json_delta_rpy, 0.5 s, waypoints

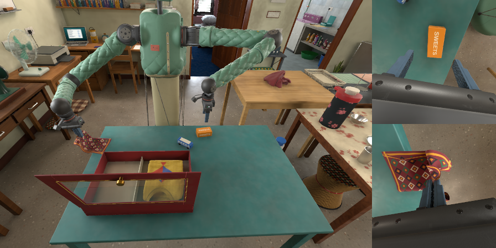R 699 -473 81, 1 14 -99, -4 -99 -14, 3. L 624 285 161, 0 0 -100, -100 0 0, 80. Base. Camera 1501 96 813, -77 6 -63, 5 100 3

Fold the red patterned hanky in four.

{"right": {"position": {"x": 0.9, "y": 39.5, "z": 2.5}, "rotation": {"roll": -15.1, "pitch": 0.3, "yaw": 1.0}, "grip": 0.05}, "left": {"position": {"x": -0.2, "y": 0.0, "z": 0.0}, "rotation": {"roll": -0.1, "pitch": 0.0, "yaw": 0.0}}}
